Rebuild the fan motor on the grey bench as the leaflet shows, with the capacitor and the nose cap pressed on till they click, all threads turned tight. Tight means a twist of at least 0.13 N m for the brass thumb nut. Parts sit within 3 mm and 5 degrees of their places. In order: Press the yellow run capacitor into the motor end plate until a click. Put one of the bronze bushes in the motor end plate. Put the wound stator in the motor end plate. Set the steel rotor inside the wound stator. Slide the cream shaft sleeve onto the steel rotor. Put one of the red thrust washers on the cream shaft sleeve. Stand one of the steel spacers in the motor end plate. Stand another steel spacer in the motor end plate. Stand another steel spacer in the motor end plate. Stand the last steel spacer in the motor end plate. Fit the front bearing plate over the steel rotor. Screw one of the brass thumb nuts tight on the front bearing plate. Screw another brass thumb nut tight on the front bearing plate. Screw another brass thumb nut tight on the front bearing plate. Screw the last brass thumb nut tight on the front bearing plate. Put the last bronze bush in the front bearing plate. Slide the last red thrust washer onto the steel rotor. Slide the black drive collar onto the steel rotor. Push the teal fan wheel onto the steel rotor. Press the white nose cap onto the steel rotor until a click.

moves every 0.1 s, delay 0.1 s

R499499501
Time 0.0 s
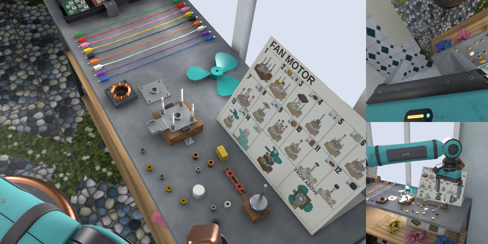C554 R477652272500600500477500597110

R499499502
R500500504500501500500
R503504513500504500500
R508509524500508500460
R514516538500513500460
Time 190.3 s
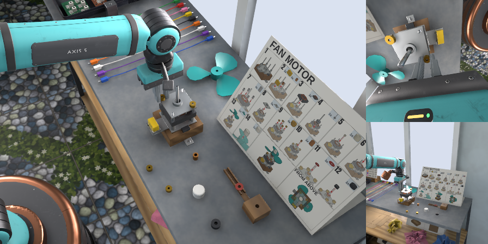C554 R483703417500600500408499461016

R499498499501573499500
R499498499501574499500
R499498499500574499500
R499498499500574500500
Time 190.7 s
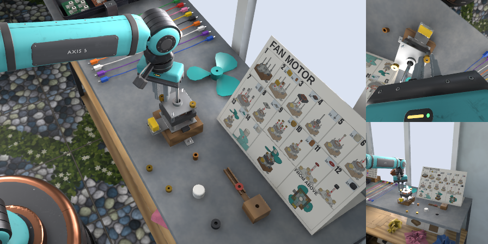C554 R483703417500600500414500551016

R498498499500573500500
R498498499500574500500
R498498499500574500500
R498498499500574500500
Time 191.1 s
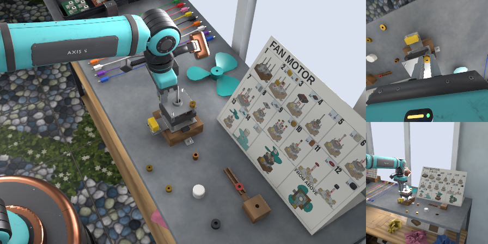C554 R483703417500600500480500598016

R498498499500574500500
R498498499500574500500
R499498499499574500500
R499498499499574500500
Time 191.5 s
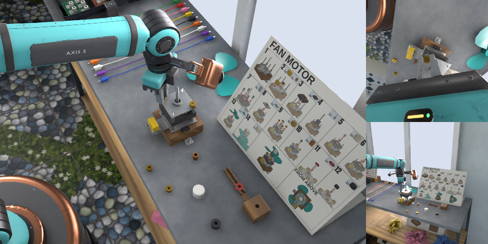C554 R483703417500600501559499581017

R499498499499574501500
R499498499500570501500
R499498499500551501500
hold
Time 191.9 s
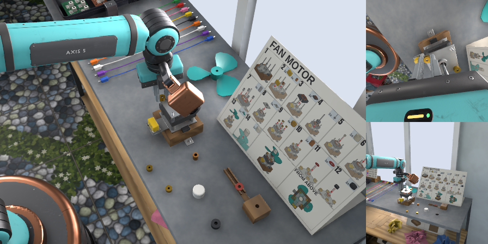C554 R483703417500600500597499522017

R499499499500511500500
hold
R499499499500501500500
hold
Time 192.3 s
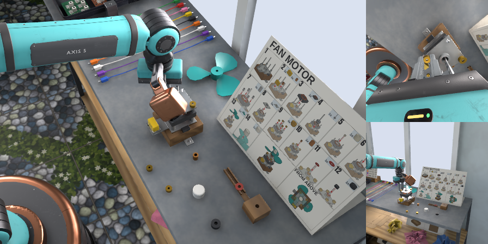C554 R483703417500600500600500497017

R499499499500500500510
R499499499500500500508
hold
hold
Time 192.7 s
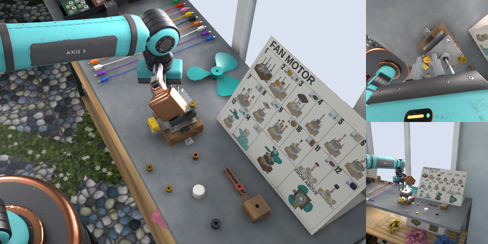C554 R483703417500600500600500497025

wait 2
R499496499
R499492499500499500500
R499480497500498500500
R499466496500496500500
R500450493500494500500
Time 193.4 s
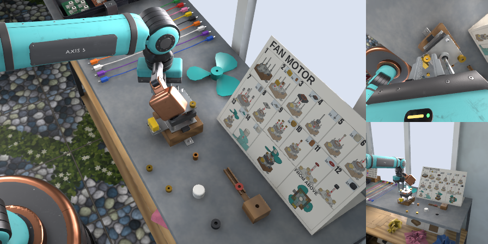C554 R483700417500600500600500498025

R500441491500492500500
R501446485500487500500
R501461478500480500507
R502489468500471500500
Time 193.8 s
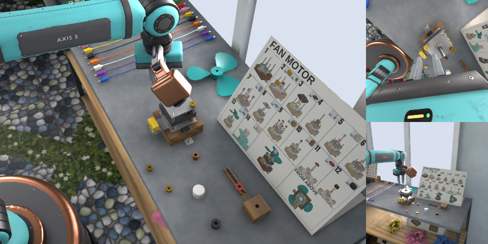C554 R483685414500600500600500506025

R503515459500462500500
R504535452500455500500
R504545448500452500500
R504550446500450500500
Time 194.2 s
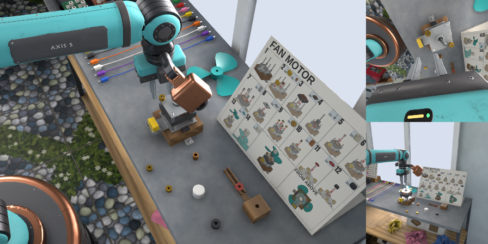C554 R484686403500600500590500543032

R503552446500450499500
R504552446500449499500
R504552446500449499500
R504551446499450499500
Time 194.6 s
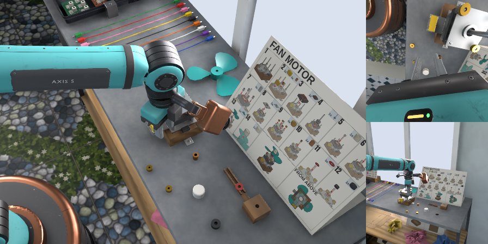C554 R486704383499600501547500588032

R504550447499451499500
R503544453499456499500
R502537461500463499500
R501525473500475500500
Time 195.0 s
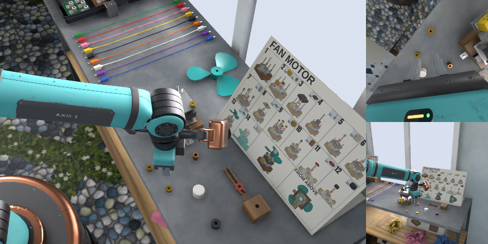C554 R488719368500600500501500600032

R500514484500485500500
hold
R500501497
hold
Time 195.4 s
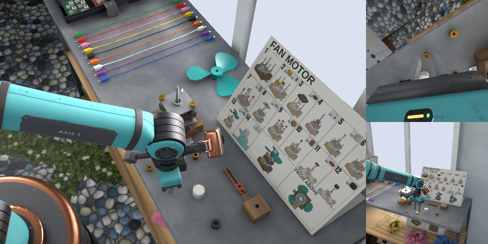C554 R488726361500600500477500597032

hold
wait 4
R499499501
hold
hold
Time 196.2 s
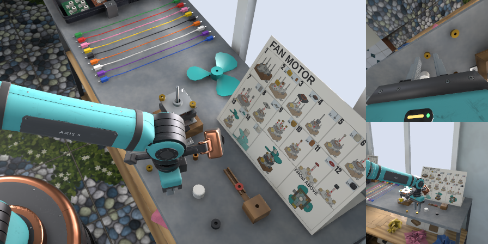C554 R488726361500600500477500597032

R499501501
R499503500
R499510501
R499515500
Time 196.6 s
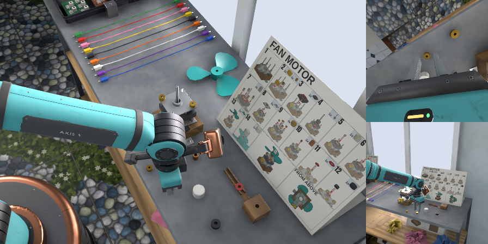C554 R488727361500600500477500597032

R499515501
R499511500
hold
R499501500
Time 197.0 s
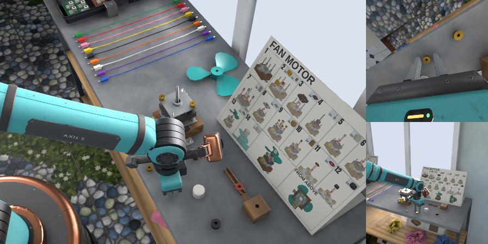C554 R488732362500600500477500597032

hold
R499499500500500500468
hold
hold
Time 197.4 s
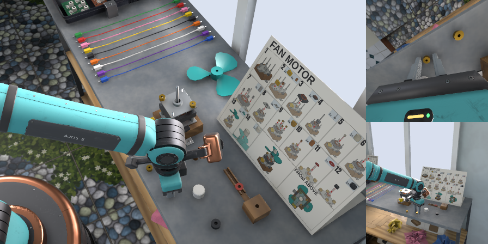C554 R488732362500600500477500597018

hold
hold
hold
R500496501500499499500
R500493501500498499500
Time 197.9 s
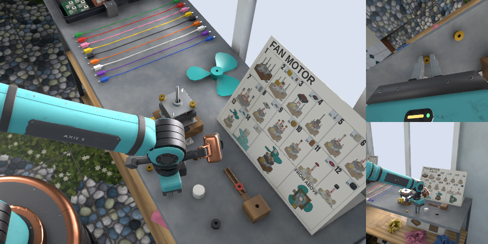C554 R488732362500600500477500597016

R500482503500494499500
R499470505500489500500
R499455510500481500500
R500444513500473500500
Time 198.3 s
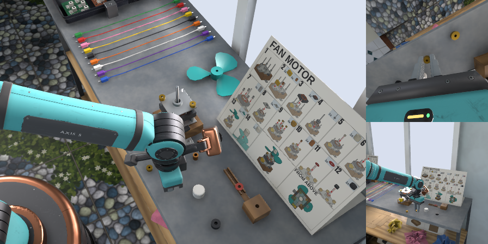C554 R488726363500600500470500595016

R500436516500467500500
R500434518500463500500
R500441519500460501500
R500452521500457501500
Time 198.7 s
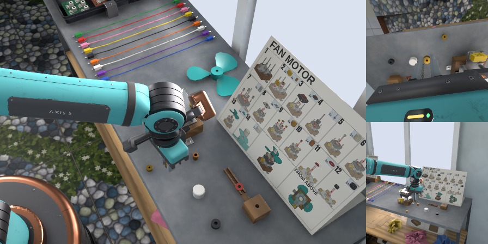C554 R488706368501600500437501578016

R501468522500454501500
R501481524500451501500
R501492525500449500500
R501497525500448500500
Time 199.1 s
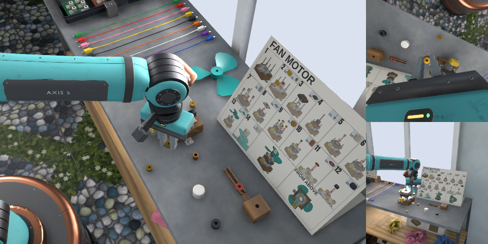C554 R489696375500600499407500536016

R500500525501447500500
R500501525500447501500
R501501525500447501500
R501501526500447500500
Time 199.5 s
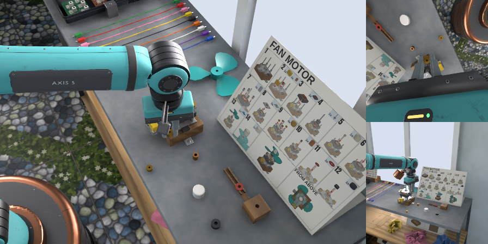C554 R489696383500600500403500477016

R501500525500447500500
R500500525500447500500
R500500525500447500500
R501501525500447501500
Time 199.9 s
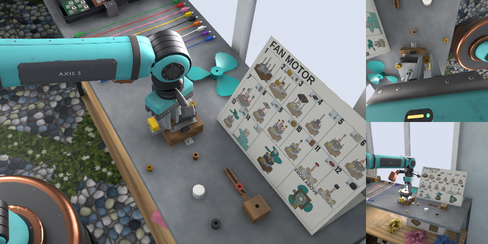C554 R490696391500600500433500426016

R501502525500448501500
R501504524500450501500
R500507522500456500500
R500507517500463500500
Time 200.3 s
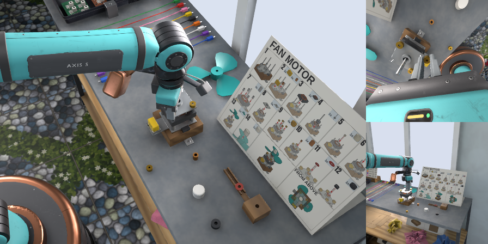C554 R490698400500600500485500401016

R499506512500475499500
R500504507500485500500
hold
hold
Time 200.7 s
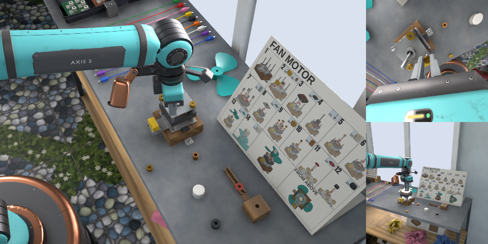C554 R490700404500600500514500401016

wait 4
R499499499500499500500
hold
hold
R499499499
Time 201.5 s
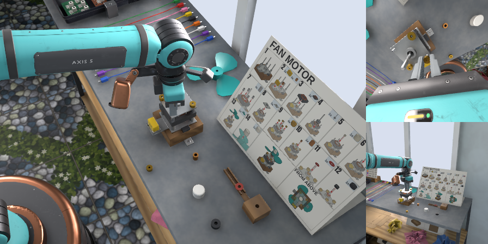C554 R491700404500600500515500401016

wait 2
R499501499
R499502499
R499504499
R499504499
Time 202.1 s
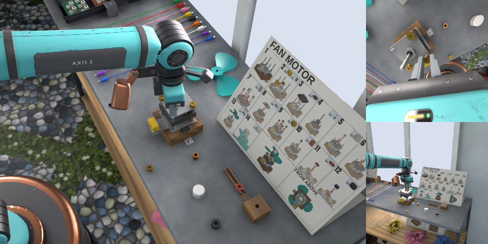C554 R490701403500600500515500401016

R499503500
hold
hold
hold
R499502499
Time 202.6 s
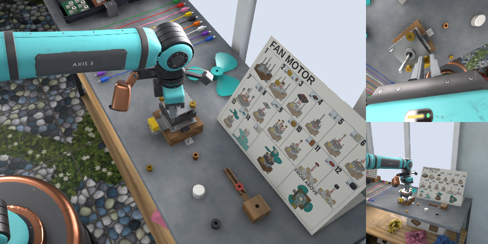C554 R490702404500600500515500401016

R499504499500504499500
R500504499500523499500
R500502499500546499500
R499500499500564500500
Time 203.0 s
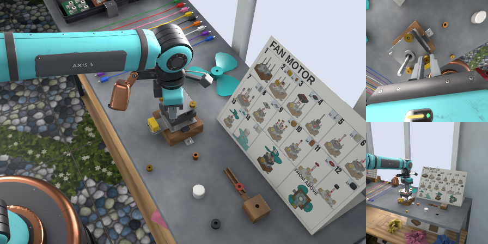C554 R490703403500600500504500400016

R499500499501572500500
R499500499501574500500
R499500499501574500500
R499500499501574500500
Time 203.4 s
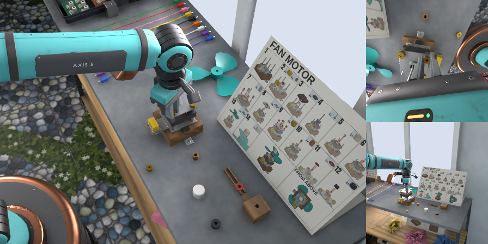C554 R490703403500600500432500427016

R499500499500574500500
R499500499500574500500
R499500499500574499500
R499500499500574499500
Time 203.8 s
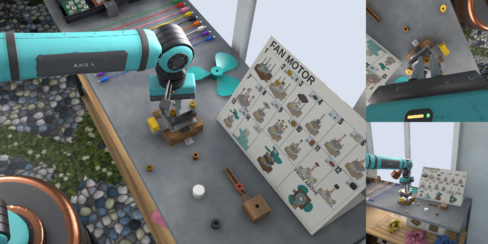C554 R491703404499600500400499502016

R499500499500574499500
R499500499500574499500
R499500499500575499500
R499500499500575500500
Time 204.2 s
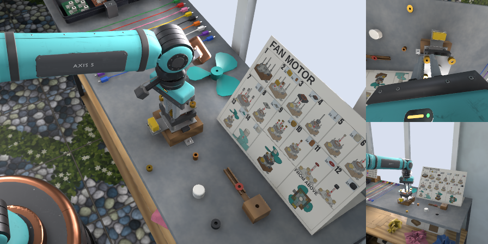C554 R491703403500600500434500575016

R499500499500575500500
R499500499500574500500
R499500499500574500500
R499500499499574500500
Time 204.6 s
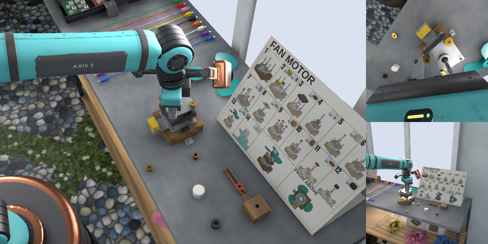C554 R491703403500600501522499598016

R499500499499574500500
R499500499499574500500
R499500499500574500500
R499500499500574500500
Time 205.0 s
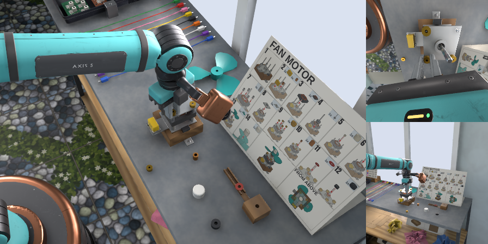C554 R491703403500600500587500549016

R499500499500574500500
R499500499500574501500
R499499499500574501500
R499499499500574501500
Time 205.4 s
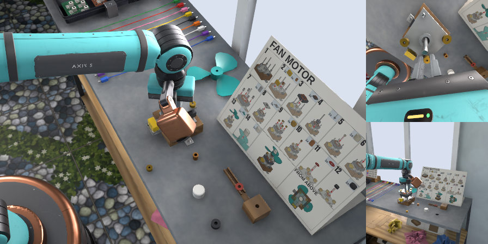C554 R491703403501600500595500468016

R499499499500570501510
R499499499500551501509
hold
R499499500500510500500
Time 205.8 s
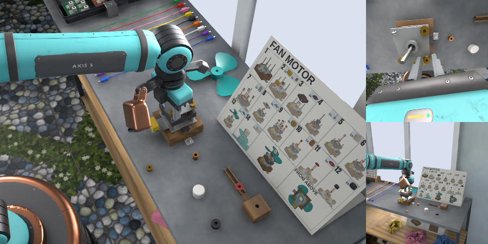C554 R490703403500600500559500419025

R499499500500498500500
R499499500500477500500
R499499500500454500500
R500499500500436500500
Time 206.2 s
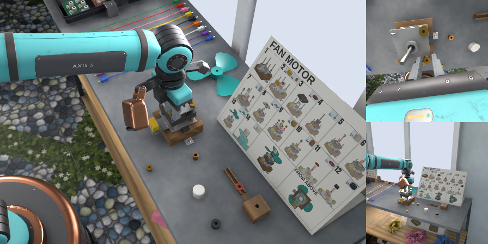C554 R490703403500600500565500424025

R499499500500428500500
R499499499500426500500
R499499499500426500500
R499499499500426499500
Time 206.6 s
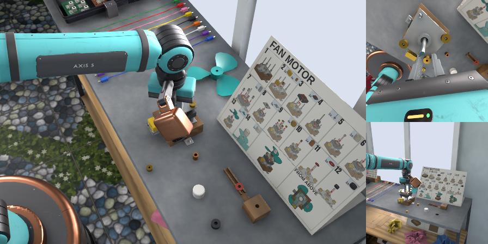C554 R490704403499600500600501503025

R499499500500426499500
R499498500500426499500
R499498500500426500500
R499499499500426500500
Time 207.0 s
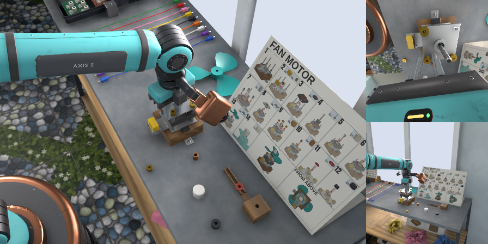C554 R490703403500600500565500576025

R499499499500426500500
R499499499501427500500
R499498499501427500500
R500499499501427500500
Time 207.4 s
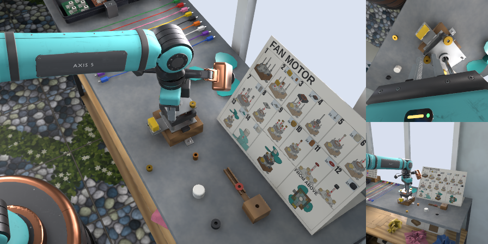C554 R490703403500600500487500599025

R500499499501426500500
R499499500500426500500
R499499500500426500500
R499499500500426500500
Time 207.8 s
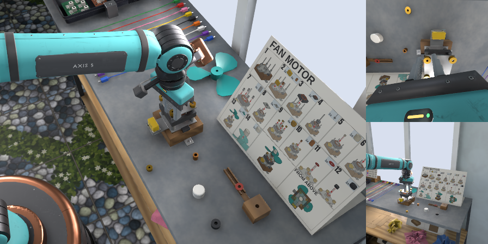C554 R491703403500600500424500565025

R499499499500426500500
R500499499500426501500
R499499499500426501500
R500499500500427501500
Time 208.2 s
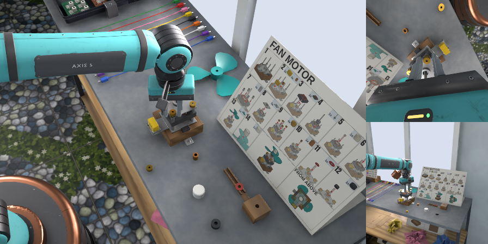C554 R490703403501600500401501487025

R499499500500427500500
R499498500500427500500
R499499500500426500500
R499499499499426500500
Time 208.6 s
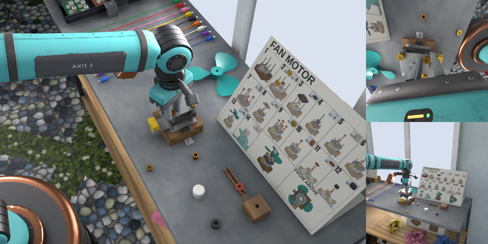C554 R490703403501600500443501418025

R500499499499430500500
R499499499499449500500
hold
R499499500
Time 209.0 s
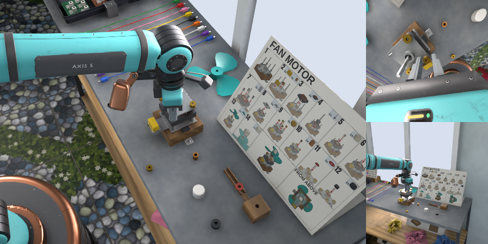C554 R490704403500600500514500401025

R499499500500498500475
hold
hold
hold
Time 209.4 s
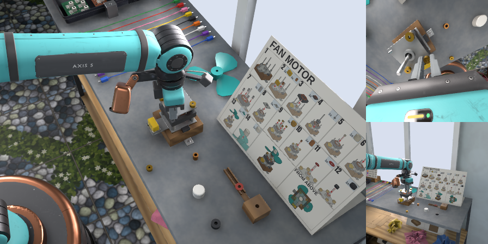C554 R490704403500600500516500401016

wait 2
R499499499500524500500
R499499499500547500500
R499499499500566500500
R499499499500572500500
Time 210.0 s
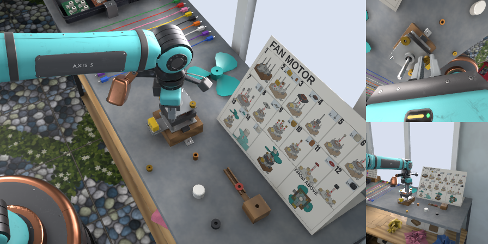C554 R490704403500600500477500403016

R499499499500573500500
R499499499501574500500
R499498499501574500500
R499498499501575500500
